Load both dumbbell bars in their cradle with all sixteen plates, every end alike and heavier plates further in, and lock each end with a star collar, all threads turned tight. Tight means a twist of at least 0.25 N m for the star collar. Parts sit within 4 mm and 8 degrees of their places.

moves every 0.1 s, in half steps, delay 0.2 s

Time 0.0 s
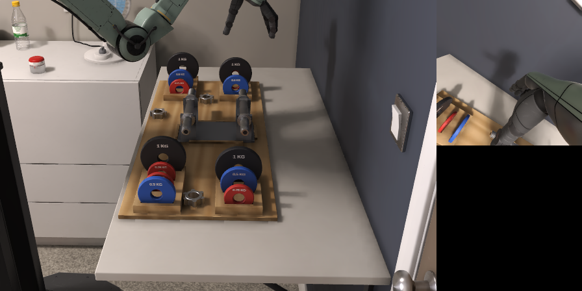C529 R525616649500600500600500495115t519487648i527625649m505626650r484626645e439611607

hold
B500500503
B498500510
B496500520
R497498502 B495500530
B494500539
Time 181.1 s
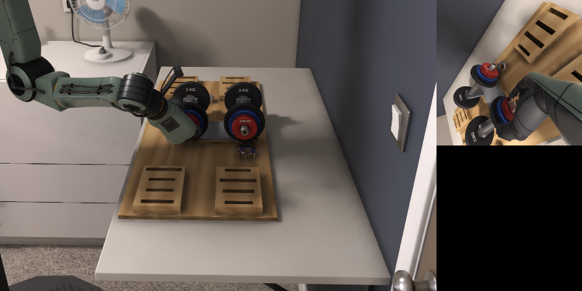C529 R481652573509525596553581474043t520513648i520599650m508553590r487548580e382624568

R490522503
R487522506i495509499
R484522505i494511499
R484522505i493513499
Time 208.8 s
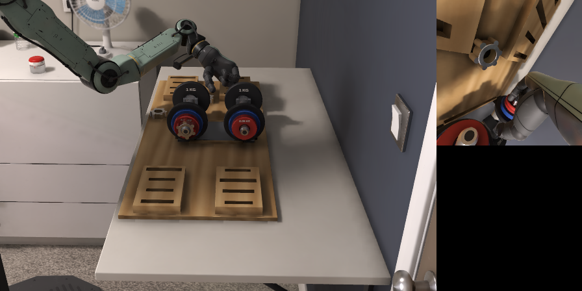C529 R506661636514530406587542526040t520514648i520595650m507552589r487548579e414642622

R496496501i496530494
R495498509i496526495
R494504518i497521495
R495508522503500500500i498516496
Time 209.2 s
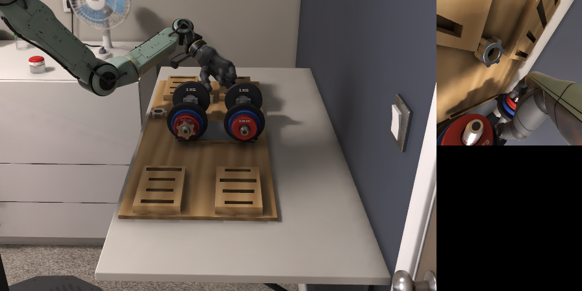C529 R503660635513529405587542525047t520514648i518608649m507552589r487548579e412643621

R496508521507500502500i499510498
R497504515512498503500i501497501
R494500512518498506500i503480504
R493498511520498509500i503478503
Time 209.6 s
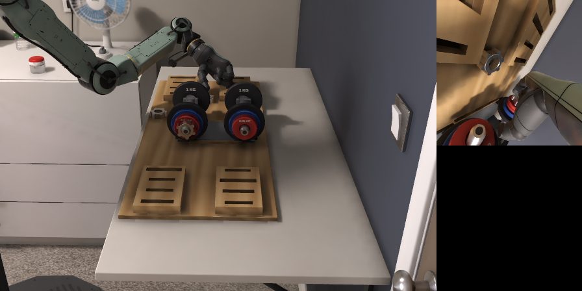C529 R502661640513533407587542527055t520514648i516624646m507552589r487548579e412643623

R494498512522496508500i502485502
R496500511523496510500
R497500510524498511500i501497500
R497498510526498510500i500499500
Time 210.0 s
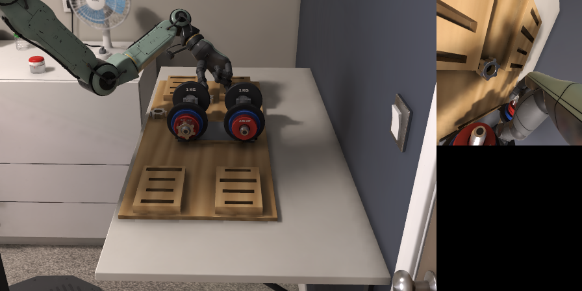C529 R500662643514548413583542536044t520513648i519600650m507552589r487548579e412643622

R496498511526496510500
R495500509529496510500
R496500508530496512500
R496500508531496514500
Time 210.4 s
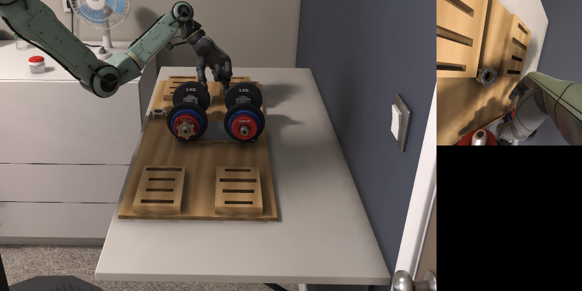C529 R499662646511565425578540547043t520514649i519599650m507552589r487548579e414643620

R497500510532496515500
R496500511532496515500
R495500509533496512500
R496500508533496512500
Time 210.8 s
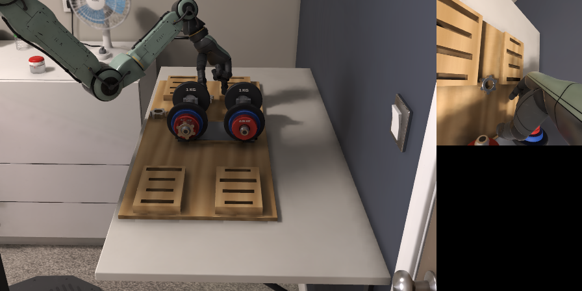C529 R498663649506582443573535559043t520514649i519599650m507552589r487548579e416644615

R496502508532496515500
R496504508532496515500
R496504508534496514500
R495504509534496514500
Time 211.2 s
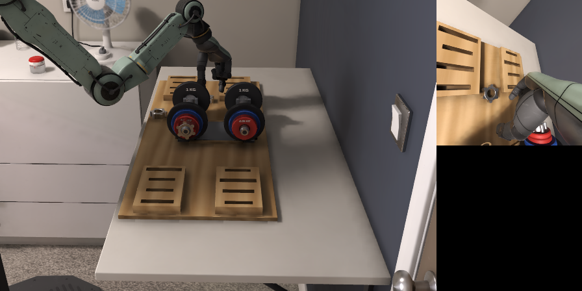C529 R497664652499594465567526569043t520514649i519599650m507552589r487548579e418645610

R495506509533496512500
R495506509530496512500
R495508509528496513500
R496510511528496513500
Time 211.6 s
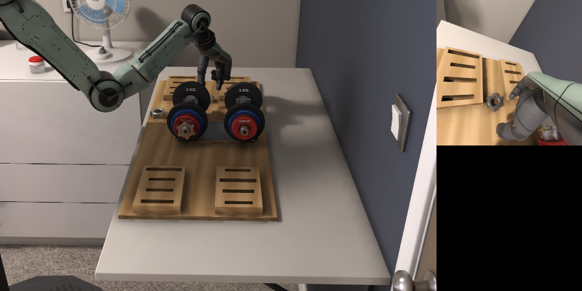C529 R495665655490599489562514577043t520514648i519599650m507552589r487548579e419647603

R496510511527498512500
R496510511522498508500
R496510511518498506500
R494510512
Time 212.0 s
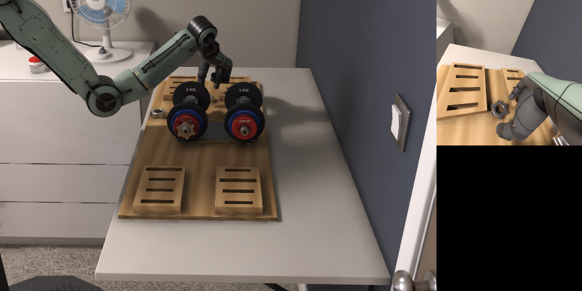C529 R494667659481598509559504580043t520514648i519599650m507552589r487548579e419648598

R494514515504500502500
R496510514
hold
hold
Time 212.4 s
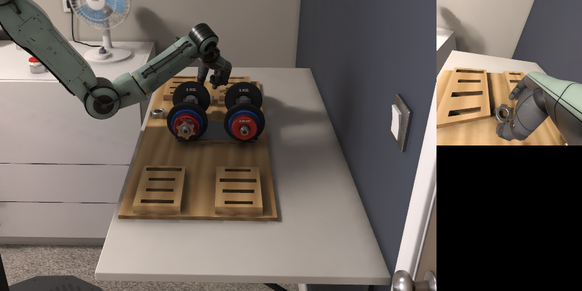C529 R492669662479596515559500581043t520514649i519599650m507552589r487548579e418649597

hold
hold
R500506500t500503500i500497500
R500514500t500505500i500495500
R499522498i500495500
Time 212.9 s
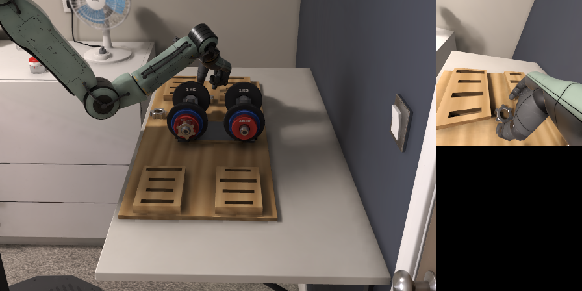C529 R492669662479596515559500581043t520514648i519599650m507552589r487548579e417650597

R500526497500498500500t499504500i500495500
R500522497t499504500i500495500
R500516500t500504500i500495500
R500510500t500504500i500495500
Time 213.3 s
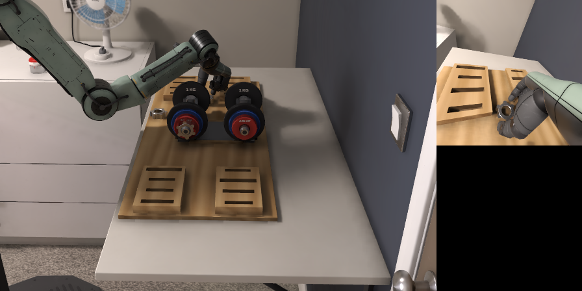C529 R492674662478596515558500582034t519519649i519593650m507552589r487548579e416650596

Rt500503500i500495500
Rt500503500i500495500
Rt500504500i500495500
Rt500504500i500495500
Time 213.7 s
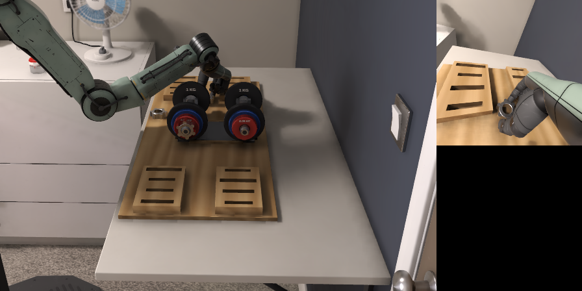C529 R492676662479596515558500582028t519523649i520588650m508552589r487548579e416651596

Rt500504500i500494500
Rt500504500i500499500
Rt501506499i501493498
Rt501516496i502482495m500500497r500500497
R500498500t502526493i504472492m500500496r500500496
